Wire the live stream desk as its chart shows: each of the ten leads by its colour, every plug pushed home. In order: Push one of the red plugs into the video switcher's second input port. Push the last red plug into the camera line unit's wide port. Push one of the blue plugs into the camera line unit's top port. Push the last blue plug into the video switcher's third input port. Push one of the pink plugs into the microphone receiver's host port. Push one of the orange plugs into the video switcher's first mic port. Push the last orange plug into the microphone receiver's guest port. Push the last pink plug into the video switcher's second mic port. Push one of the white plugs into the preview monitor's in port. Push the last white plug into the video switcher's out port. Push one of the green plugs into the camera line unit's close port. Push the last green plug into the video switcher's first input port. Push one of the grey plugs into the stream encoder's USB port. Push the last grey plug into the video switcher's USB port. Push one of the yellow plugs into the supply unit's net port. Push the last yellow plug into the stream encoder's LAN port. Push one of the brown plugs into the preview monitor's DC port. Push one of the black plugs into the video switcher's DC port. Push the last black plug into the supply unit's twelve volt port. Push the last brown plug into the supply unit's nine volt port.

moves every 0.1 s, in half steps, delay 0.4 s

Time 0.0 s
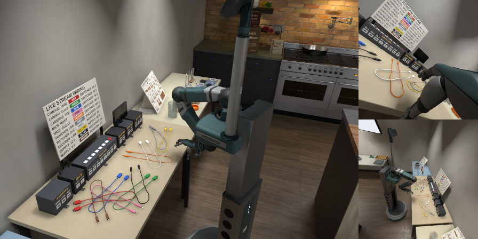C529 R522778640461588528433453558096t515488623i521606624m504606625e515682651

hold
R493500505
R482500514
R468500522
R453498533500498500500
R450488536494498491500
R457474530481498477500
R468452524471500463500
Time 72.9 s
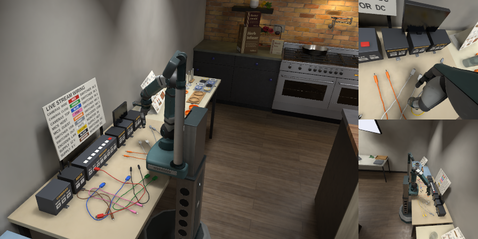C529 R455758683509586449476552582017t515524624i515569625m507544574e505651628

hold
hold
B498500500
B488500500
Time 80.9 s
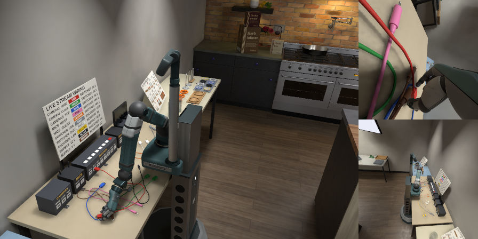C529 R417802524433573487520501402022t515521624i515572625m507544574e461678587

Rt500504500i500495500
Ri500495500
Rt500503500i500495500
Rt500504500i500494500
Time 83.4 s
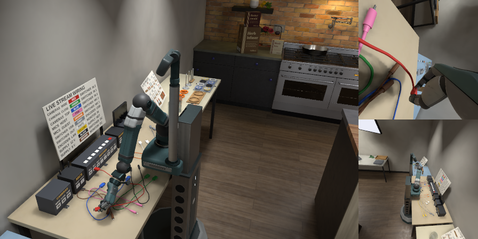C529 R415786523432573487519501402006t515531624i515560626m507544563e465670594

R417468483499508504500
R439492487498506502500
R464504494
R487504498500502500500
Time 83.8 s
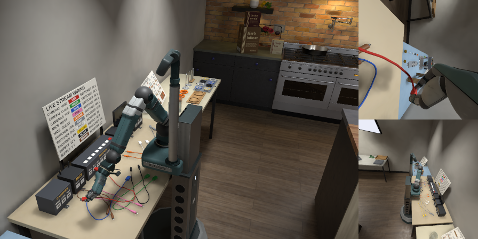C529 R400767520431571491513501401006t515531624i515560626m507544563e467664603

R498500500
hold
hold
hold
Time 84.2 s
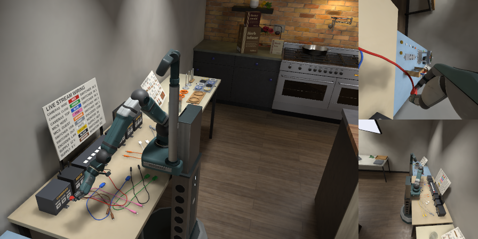C529 R389765517429570494509500400006t515531624i515560626m507544563e462667601

R502500500 B500500499
B497500497
B489500490
B477500479
R502498500500500502500 B465501467
R502498502 B455502456
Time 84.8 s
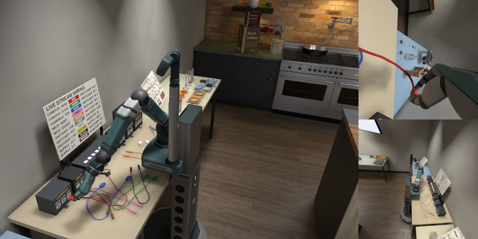C529 R389765517429571494509500400006t515531624i515560626m507544563e462667601

R500498502 B447503450
B441504446
B436504443
R500500500 B434504443
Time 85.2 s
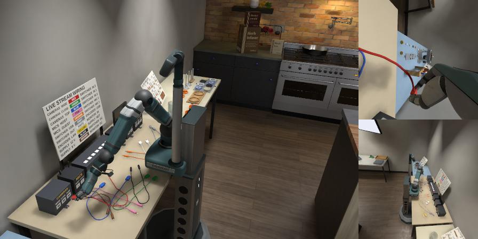C529 R392765519429570497504500400006t515531624i515560626m507544563e469667600

B434505443
B436504445
B441504452
B448503458
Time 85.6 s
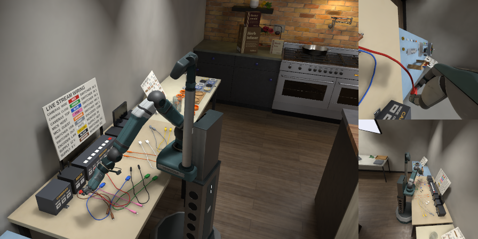C529 R398765529429570508489500401006t515531624i515560626m507544563e486667596

B456503464
B466502473
R500500500 B477502483
R500500498 B488501493
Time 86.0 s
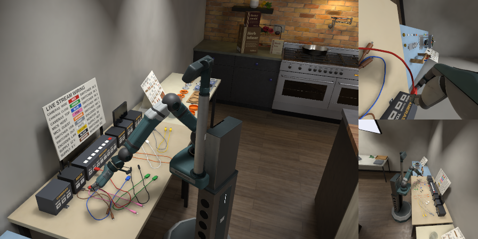C529 R408765537431570519473500404006t515531624i515560626m507544563e505667589

hold
hold
hold
hold
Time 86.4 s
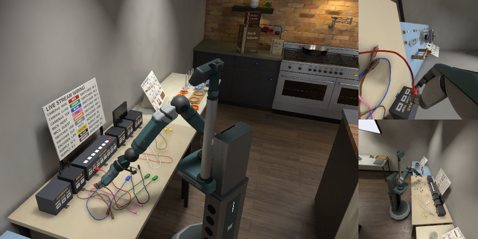C529 R413765540433570526464500407006t515531624i515560626m507544563e515667584

R482508493500500502500 B500500500
R458520483501500504500
R430534472499498506500
R410544464500498510500
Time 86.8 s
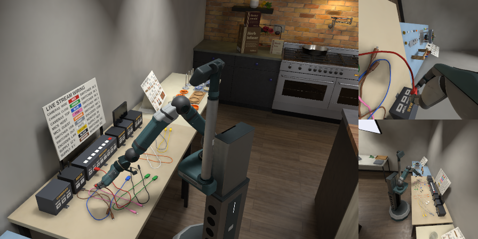C529 R414765540434570525465500406006t515531624i515560626m507544563e516667583

R401548460500498510500
R399550458500498510500
R405550461500498512500
R415552467498498511500
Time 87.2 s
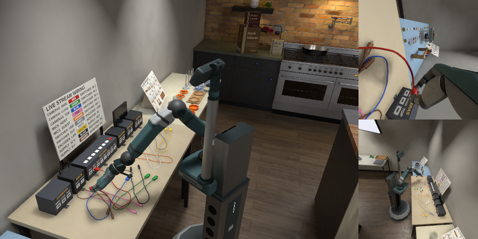C529 R405769536432569525465500406006t515531624i515560626m507544563e509673580

R437554481500500508500
R460556493
R477544498
R488530500498500502500
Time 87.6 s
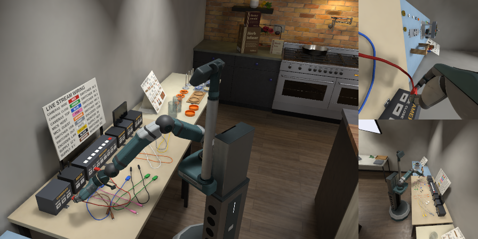C529 R383780528427564525466498406006t515531624i515560626m507544563e495693574

R494516501
hold
hold
hold
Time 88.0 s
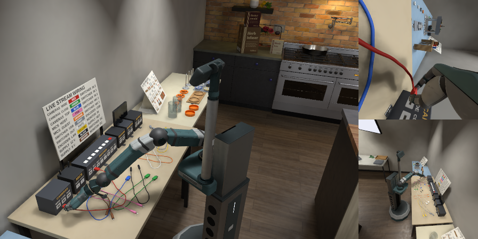C529 R373791526425561525466497406006t515531624i515560626m507544563e488710572

R486500503502500500500
R474500505504502497500
R475500507
R483500505
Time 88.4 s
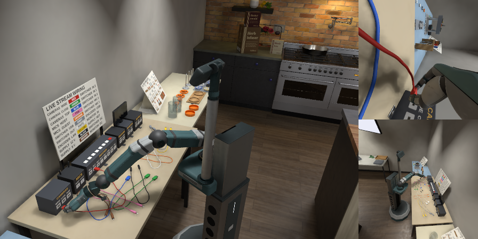C529 R372793526425561525466496406006t515531624i515560626m507544563e487712571

R489498506508498499500
R491498508513494495500
R489498508513496495500
R489498508507498497500
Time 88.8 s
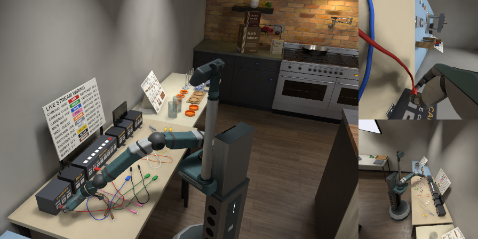C529 R368793527426561526465498406006t515531624i515560626m507544563e486716572

R489500506496502503500
R489500506485508507500
R487500508479510510500
R485500509481510510500
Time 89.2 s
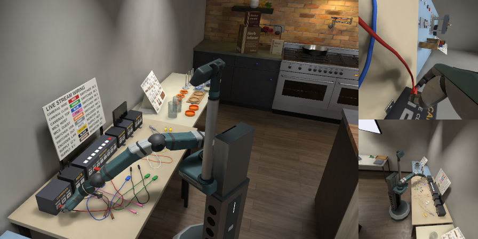C529 R367793527426561529468506405006t516531624i516560625m507544563e485718572

R485500509494504503500
R484500511506500499500
R480500514508498499500
R478500514
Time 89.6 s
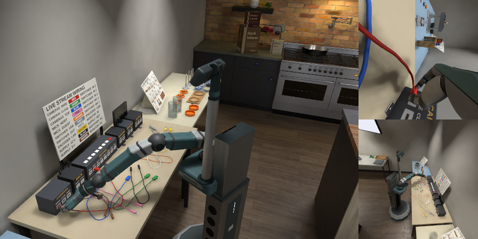C529 R367793527426561527464497407006t517530624i516560625m507544563e485717572

R476502515500502500500
R484502511
hold
hold
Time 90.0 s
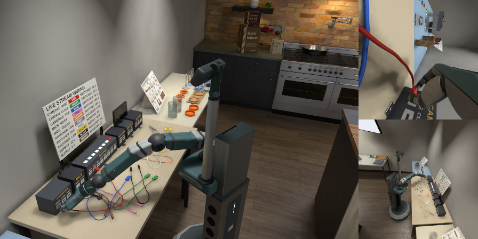C529 R366793527425561527464497407007t519530624i516559625m507544563e485718572

hold
R497502505500500502500
R513502495500498502500
R541506480500494500500
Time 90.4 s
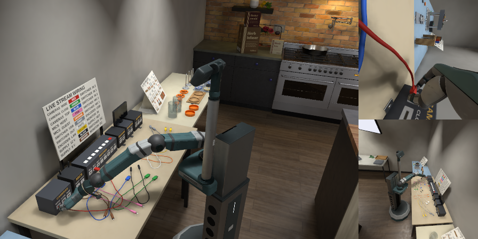C529 R365792528426561528464498407006t518531624i516560625m507544563e485719573

R575510464500490500500
R596512449502486502500
R603520444502484502500
R598528447502484502500
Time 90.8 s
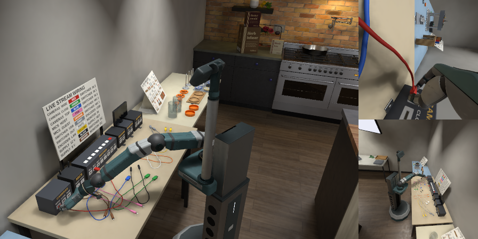C529 R366793528425561527464498407006t517531624i515560626m507544563e485717573

R583530456502486500500
R554528472
R526524487500496500500t503528489m500501499
R509514496
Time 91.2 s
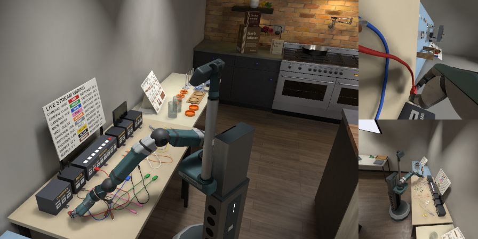C529 R384796518422560521473499404006t516531624i515560626m507544563e491706568

hold
hold
hold
hold
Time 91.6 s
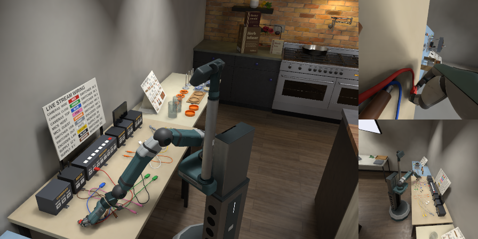C529 R397802511421559516480499402006t517531624i515560626m507544563e494704564

Rt502524491i504476490
Rt501510497i502490497
Rt500499500i499501500
Rt500497500i496502500
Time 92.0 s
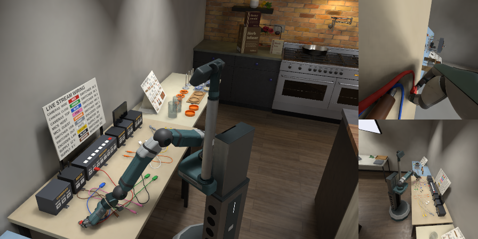C529 R397802511421559516480499402007t517531624i515560626m507545562e494704564

Rt500495500i498504500
Rt500490500i499512499m500499504
Rt499490500
Rt499494500i500507499m499499509
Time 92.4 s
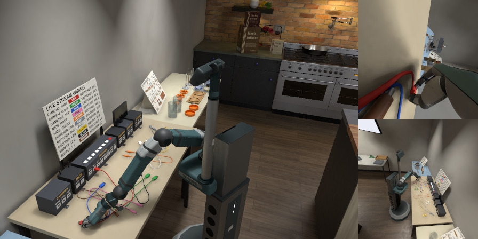C529 R397802511421559516480499402008t517530624i517561626m507545562e494704564

Rt499499500m499499507
Rt499502500i500499500m499500506
Rm500500504
hold
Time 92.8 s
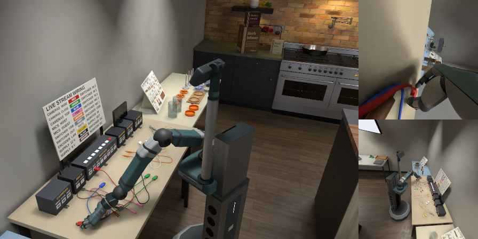C529 R397802511421559516480499402021t516521624i515571625m507544565e494704564

hold
hold
hold
R504490499
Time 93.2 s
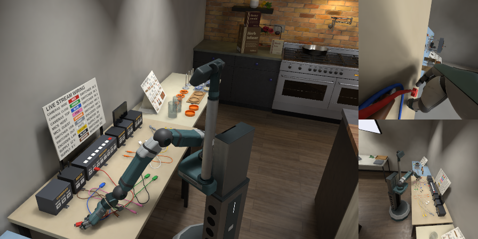C529 R397802511421559516480499402022t515521624i515573625m506543573e494704564

R512476500
R526454497500498500500
R538434495500496500500
R540438497502496500500
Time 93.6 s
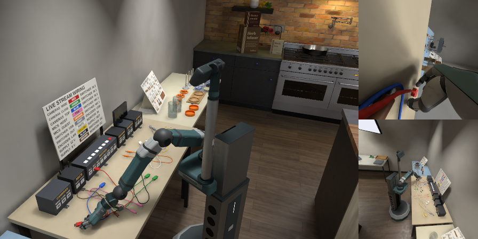C529 R397802511421559516480499402022t515521624i515572625m506543574e494704564

R534458498
R520478498500498498500
hold
R502500500500500500500
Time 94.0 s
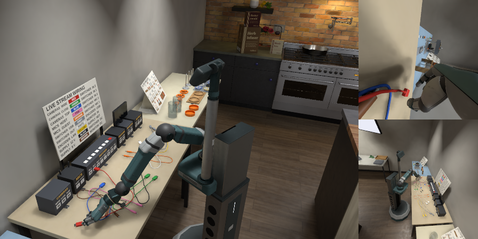C529 R402793510420559514482499402022t515521624i515572625m506543574e498695565

hold
R500500500
B497500496
B491500488
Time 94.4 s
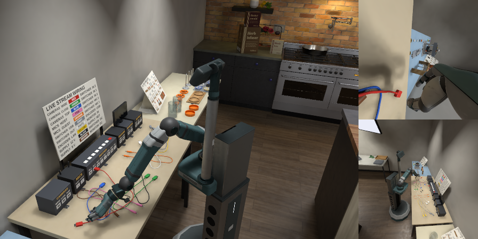C529 R407787510421559513483500401022t515521624i515572625m506543574e502689566

B484500479
R500498500 B477501469
R500500502 B470501459
R500500502 B464502452
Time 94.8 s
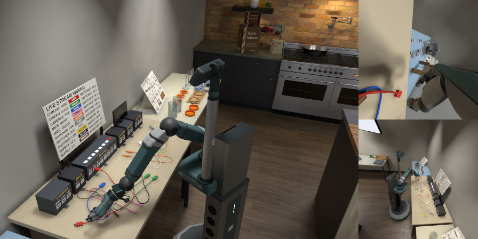C529 R407787510421559513483500401022t515521624i515572625m506543574e502689565

B458502445
R500498502 B454503438
B449503432
B445504427
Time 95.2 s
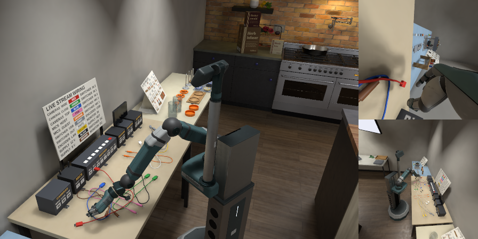C529 R406787519422559521474500403022t515521624i515572625m506543574e506689565

B443504423
R500500500 B442504421
B440504420
B440505419
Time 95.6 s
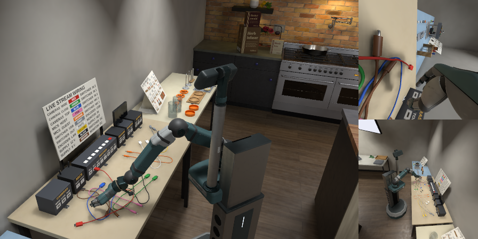C529 R407787536427559535456500410022t515521624i515572625m506543574e514689563

R500500500500500500500 B441505420
B443504424
B446504429
B449504432
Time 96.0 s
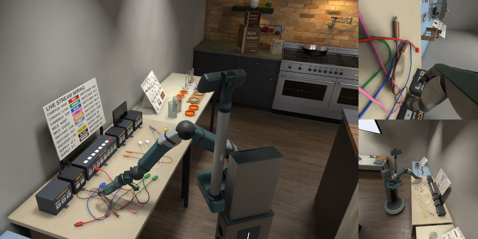C529 R414787557438559551436500423022t515521624i515572625m506543574e524689557

R500500502 B453503438
R500500500 B459503446
R500500498 B465502453
B471502462
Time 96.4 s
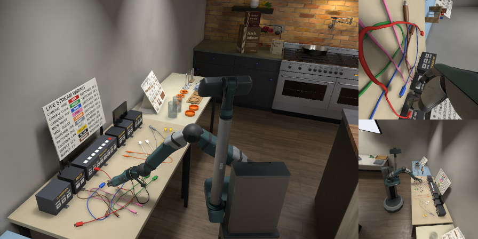C529 R424787575451559564420500440022t515521624i515572625m506543574e532689550

B478501471
R500500500 B485501480
R500500500 B492501489
R500500498 B495501495
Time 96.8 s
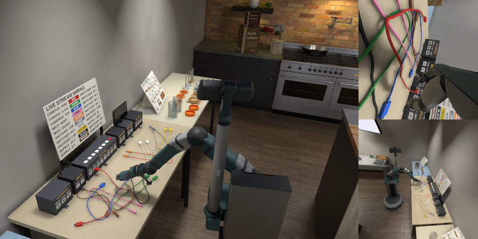C529 R435787587463559572411500455022t515521624i515572625m506543574e536689543

B489501497
B477501497
B464501500
R499498496 B454500503
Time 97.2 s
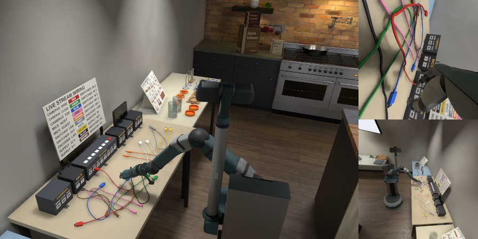C529 R439787589468559574408500460022t515521624i515572625m506543574e538689540

B446500503
B440500502
B436500501
B435500501
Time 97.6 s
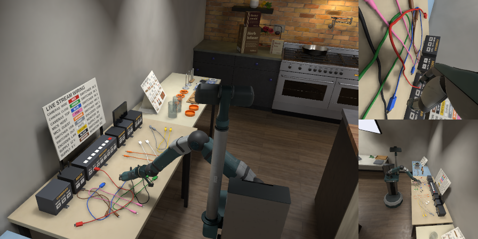C529 R438787583469559574408499462022t515521624i515572625m506543574e536689532

B437500501
B442500501
B449499500
B458499501
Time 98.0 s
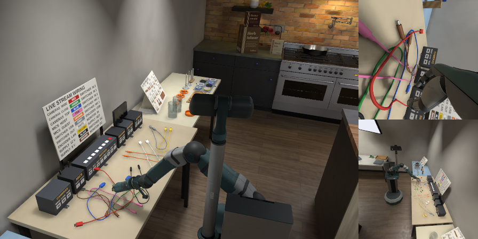C529 R433787559469559574408500462022t515521624i515572625m506543574e531689508

B468499500
B480499499
hold
hold
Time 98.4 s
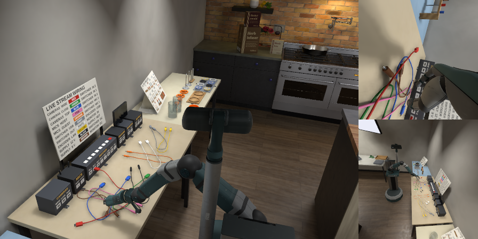C529 R427787535470559575407500462022t515521624i515572625m506543574e525689484

hold
hold
hold
hold
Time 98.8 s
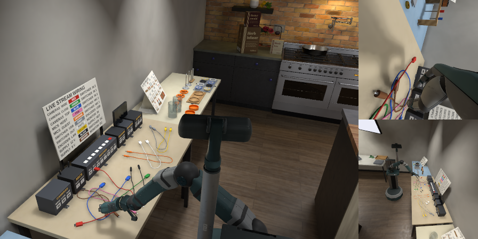C529 R425787525469559575407500462022t515521624i515572625m506543574e522689474

hold
hold
R500498500498502500500 B500500500
R496494499487508507500
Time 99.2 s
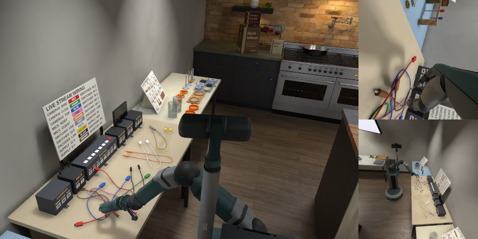C529 R425787526469559575407500462022t515521624i515572625m506543574e522689474

R491490498474516513500
R487484494455526523500
R482480493441536531500
R480480492433540535500
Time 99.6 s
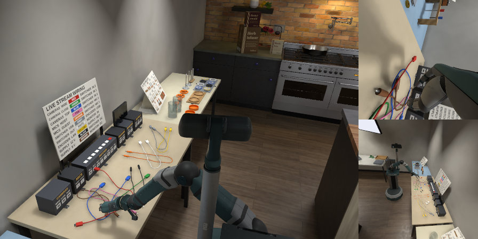C529 R425787526470560574407499463022t515521624i515572625m506543574e523689475

R478486490431540535500
R476492490432540537500
R476496490432538537500
R478500490431538535500
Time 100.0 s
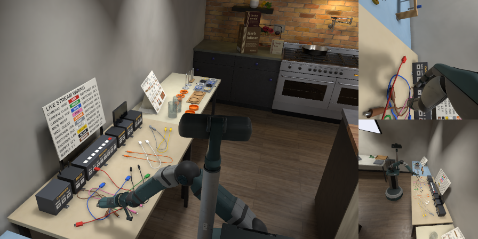C529 R423785525471576558404476485022t515521624i515572625m506543574e523689475

R480502490429538536500
R480504492430538538500
R480510492430536538500
R482516489430534538500
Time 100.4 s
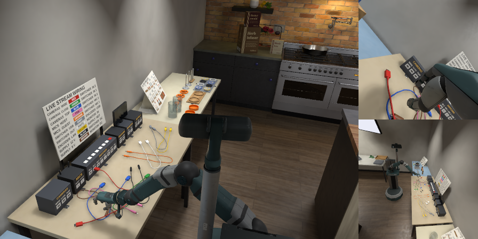C529 R417783522461589525416455531022t515521624i515572625m506543574e522690475

R482520489430534538500
R486526492437530532500
R491532494444526529500
R493530497463516519500
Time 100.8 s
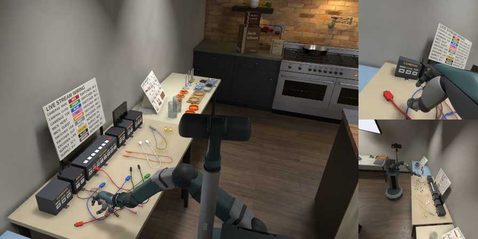C529 R412784518440580493443464574022t515521624i515572625m506543574e520694476

R498524498481508510500
R500512500
hold
R502500502
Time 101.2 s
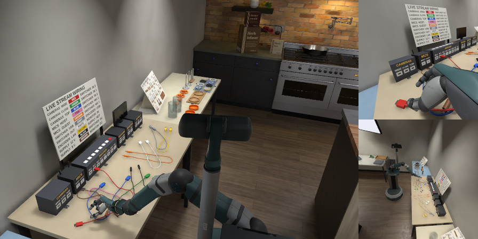C529 R408789516419554476468494595022t515521624i515572625m506543574e516701477

hold
hold
R500500500
R487506494500498500500
R463518487500496500500
